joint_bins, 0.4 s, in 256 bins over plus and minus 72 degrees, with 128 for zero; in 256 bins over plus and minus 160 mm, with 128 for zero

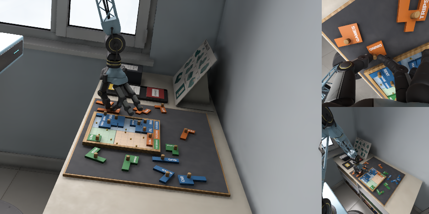R joints -46 45 -15 120 26 16 41, 534 292 46, 6 -3 -100, 86 -51 7, 9, tips 0 -19 176, 30 123 158, 0 14 178, -30 119 162. Torso joints 579. Base. Camera 622 -1199 706, 8 92 -39, 99 -2 15

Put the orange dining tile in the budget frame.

129 122 126 129 123 132 123 0 128 128 128 128 120 134 128 128 128 128 119 135 128 128 128 128
